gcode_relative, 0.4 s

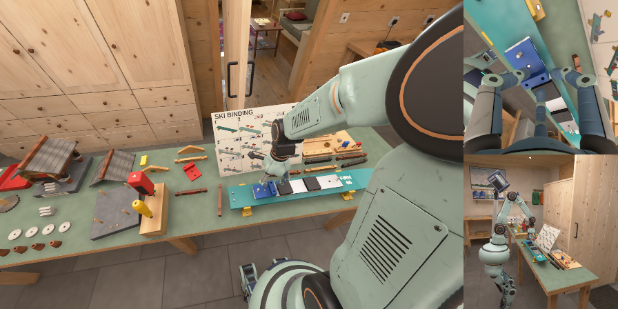R 336 1 117, -5 2 -100, 53 -84 -4, 40, tips 0 -28 147, 24 14 146, -24 14 147. Base. Head -9 52. Camera 46 198 678, 61 -9 -78, -15 -99 0

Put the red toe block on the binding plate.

G91 G1 X16.9 Y70.2 Z3.5 A-0.3 B-0.7 C11.1 S48.7
